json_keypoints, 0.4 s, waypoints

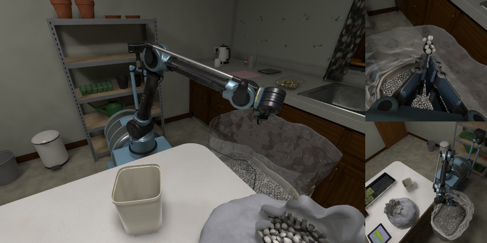R 772 472 1013, -55 55 -63, 71 71 0, 6. Camera 1275 -228 1425, -76 41 -50, 48 88 -1
{"arm": {"points": [837.2, 406.3, 1088.9, 762.4, 463.0, 1013.0, 780.9, 481.6, 1013.1]}}

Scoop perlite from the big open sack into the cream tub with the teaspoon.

{"arm": {"points": [863.0, 309.5, 1129.7, 797.7, 376.3, 1053.8, 813.4, 388.7, 1053.8]}}
